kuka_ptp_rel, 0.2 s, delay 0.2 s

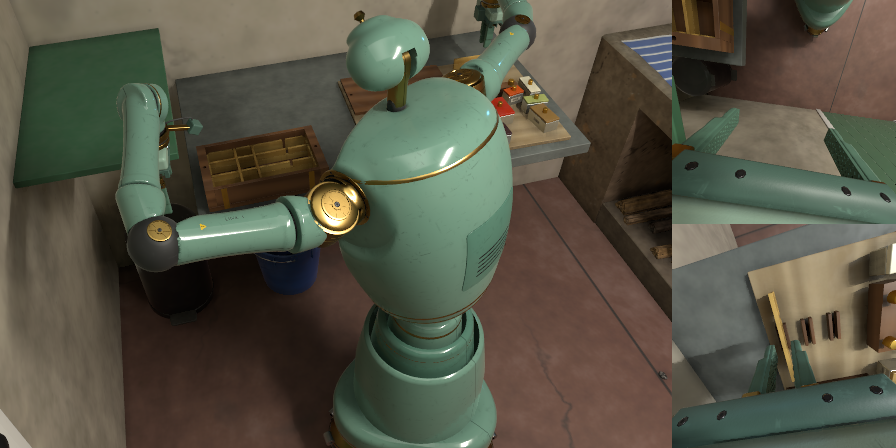R joints 88 90 -66 46 125 -117 -57, 328 -772 98, 0 1 -100, -79 61 0, 19. L joints 138 68 -100 110 -120 132 -135, 455 348 228, 0 0 -100, -76 65 0, 110. Torso joints 204. Base. Camera -445 867 1124, 45 -53 -72, -77 -63 -2

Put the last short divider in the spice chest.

; hold
